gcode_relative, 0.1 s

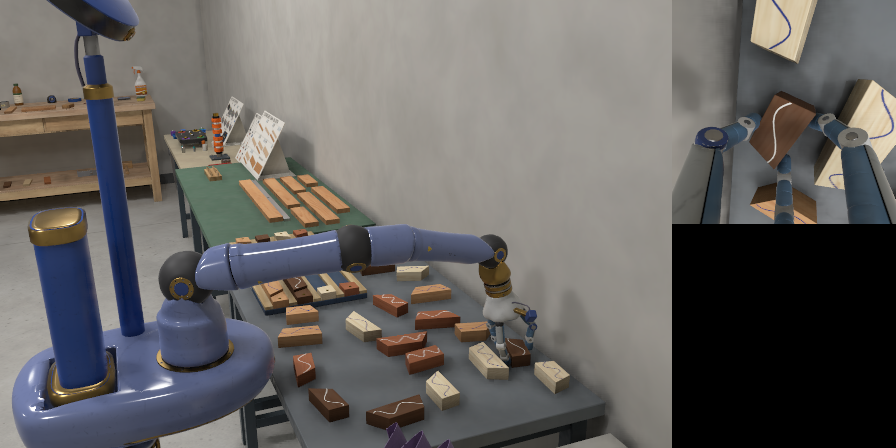R 766 -93 29, 24 -4 -97, -92 31 -24, 61, tips 0 -38 151, 33 19 151, -33 20 151. Base. Camera -33 -1282 807, 29 90 -32, 95 -32 -3

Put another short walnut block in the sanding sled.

G91 G1 X-0.1 Y-0.9 Z12.1 A0.0 B0.0 C0.0 S46.0
